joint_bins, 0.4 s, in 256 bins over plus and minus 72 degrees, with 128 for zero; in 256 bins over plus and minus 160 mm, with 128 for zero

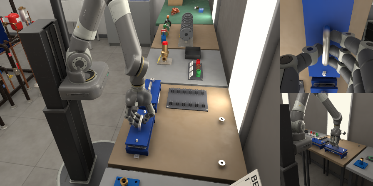R joints -21 23 -60 133 20 46 111, 377 -207 960, 0 0 -100, -99 11 0, 7, tips 0 -17 176, 30 14 178, 0 14 177, -30 14 178. Torso joints 785. Base. Camera 483 -961 1647, -11 81 -58, 99 9 -5

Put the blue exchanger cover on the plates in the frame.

130 129 130 128 130 127 127 16 128 105 139 128 142 133 128 141 133 128 141 132 128 128 128 128
